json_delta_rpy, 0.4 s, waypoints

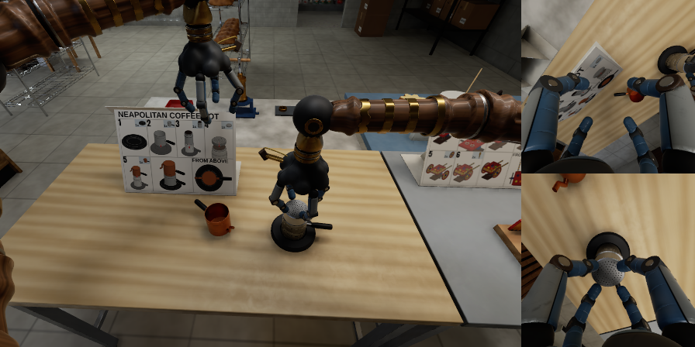R 539 -79 148, 0 0 -100, 37 -93 0, 60, tips 0 -37 179, 35 0 178, -3 43 182, -33 1 178. L 740 180 332, 0 0 -100, 0 -100 0, 100, tips 0 60 179, 59 0 179, 0 -59 179, -59 0 179. Base. Camera 120 5 681, 71 4 -70, 5 -100 0

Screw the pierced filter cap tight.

{"right": {"position": {"x": -0.3, "y": 0.5, "z": 3.2}, "rotation": {"roll": 0.0, "pitch": 0.0, "yaw": 40.4}, "grip": 0.28, "thumb": {"thumb_x": 0.0, "thumb_y": -0.2, "thumb_z": 0.0}, "index": {"index_x": 1.5, "index_y": 0.0, "index_z": 0.0}, "middle": {"middle_x": 3.4, "middle_y": -5.7, "middle_z": -3.1}, "ring": {"ring_x": -4.0, "ring_y": -1.0, "ring_z": 1.0}}, "left": {"position": {"x": -0.5, "y": 0.2, "z": 0.3}, "rotation": {"roll": 0.0, "pitch": -0.1, "yaw": 0.0}, "thumb": {"thumb_x": 0.0, "thumb_y": -0.2, "thumb_z": 0.0}, "index": {"index_x": 0.3, "index_y": 0.0, "index_z": 0.0}, "middle": {"middle_x": 0.0, "middle_y": -0.3, "middle_z": 0.0}, "ring": {"ring_x": -0.3, "ring_y": 0.0, "ring_z": 0.0}}, "base": {"forward": 0.2, "left": 0.1, "turn_left": 0.0}}
